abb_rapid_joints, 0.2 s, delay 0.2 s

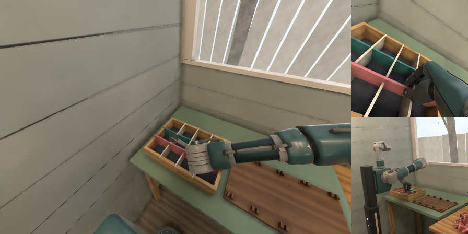R joints 105 8 -116 124 52 -79 133, 413 106 88, 3 14 -99, 100 -8 2, 1, tips 15 37 124, 21 52 126, 6 54 125, -10 43 55, -22 42 51. Torso joints 666. Base. Camera 125 42 575, 64 39 -67, 52 -86 0
MoveAbsJ [104.8,8.3,-115.7,124.3,51.5,-78.8,133.2], vmax, fine, tool0;
g_MoveTo 1.0;
Set_thumb [15.1,37.3,124.1];
Set_index [21.2,52.4,125.6];
Set_middle [6.4,54.3,125.1];
Set_ring [-9.9,42.6,55.5];
Set_little [-22.1,42.0,50.6];
Set_torso [666.2];
Set_base [0.0,0.0,0.0];

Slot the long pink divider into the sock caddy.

MoveAbsJ [101.9,8.7,-115.7,123.8,49.1,-80.0,132.9], vmax, fine, tool0;
g_MoveTo 0.0;
Set_thumb [19.0,56.5,116.2];
Set_index [19.8,38.9,119.9];
Set_middle [5.9,49.8,122.9];
Set_ring [-10.0,42.0,55.8];
Set_little [-21.7,42.1,50.6];
Set_torso [667.6];
Set_base [0.0,0.1,0.0];
